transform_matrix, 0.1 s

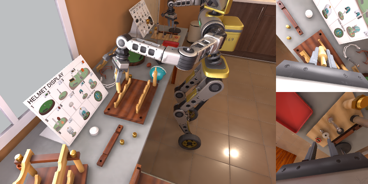R 286 -532 147, -13 -13 -98, 75 -67 -1, 35. L 541 455 222, 21 14 -97, 56 -83 0, 23. Base. Camera 301 1150 785, 13 -73 -67, -98 -18 0
right matrix: 0.655 0.745 -0.127 0.286 0.733 -0.667 -0.132 -0.532 -0.183 -0.007 -0.983 0.147; gripper: 0.035
left matrix: 0.802 0.558 0.213 0.541 0.540 -0.830 0.141 0.455 0.255 0.002 -0.967 0.222; gripper: 0.023
base: 0.000 0.000 0.000

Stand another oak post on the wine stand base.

right matrix: 0.760 0.632 -0.154 0.286 0.620 -0.775 -0.120 -0.555 -0.195 -0.004 -0.981 0.140
left matrix: 0.734 0.648 0.204 0.574 0.627 -0.761 0.166 0.488 0.263 0.006 -0.965 0.199; gripper: 0.000
